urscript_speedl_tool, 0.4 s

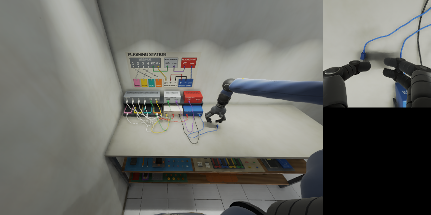R 450 709 644, -1 100 1, -98 -1 21, 30, tips 0 -27 159, 15 25 160, -15 25 160. Base. Camera 760, 0 65 76, 100 1 0

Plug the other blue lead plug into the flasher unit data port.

speedl(in_tool([0.068, -0.089, 0.015, 0.01, -0.02, 0.11]), a=5)
rq_move(205)
set_thumb([0.000, 0.000, 0.000])
set_index([0.000, 0.000, 0.000])
set_middle([0.000, 0.000, 0.000])
set_base([0.000, 0.000, 0.000])
